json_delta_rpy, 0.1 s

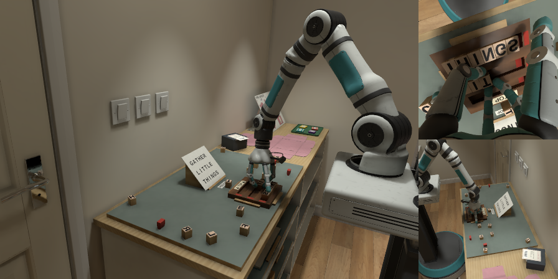R 435 -140 54, -6 19 -98, 95 31 0, 25, tips 0 -21 147, 105 -34 136, 10 14 145, -13 18 146, -105 -34 136. Base. Camera 122 889 566, 45 -84 -30, -88 -48 3

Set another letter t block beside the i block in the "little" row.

{"arm": {"position": {"x": 0.4, "y": -1.1, "z": 4.9}, "grip": 0.19, "thumb": {"thumb_x": 0.0, "thumb_y": -2.2, "thumb_z": 0.0}, "middle": {"middle_x": 1.4, "middle_y": 1.4, "middle_z": 0.0}, "ring": {"ring_x": -1.5, "ring_y": 1.6, "ring_z": 0.2}}}
